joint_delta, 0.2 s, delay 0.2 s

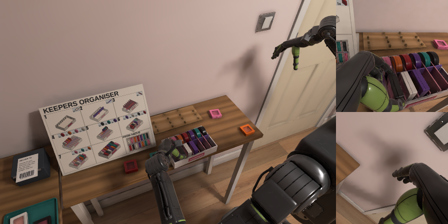R joints 72 65 -33 114 -107 102 -144, 450 -332 1078, 0 0 -100, 100 0 0, 96, tips 15 -12 123, 21 106 124, 4 106 125, -13 107 122, -28 104 102. L joints 3 56 -3 107 92 -55 15, 437 261 843, -9 -70 -71, -99 13 0, 35, tips 15 -13 124, 15 -79 126, 7 -45 63, -10 -43 56, -22 -42 50. Torso joints 354. Base. Camera -24 613 1621, 61 -39 -69, -54 -84 -1

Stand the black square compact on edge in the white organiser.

L500502501502500499503504t500502500i500497500m500501503r500501502l501502502 B500500500
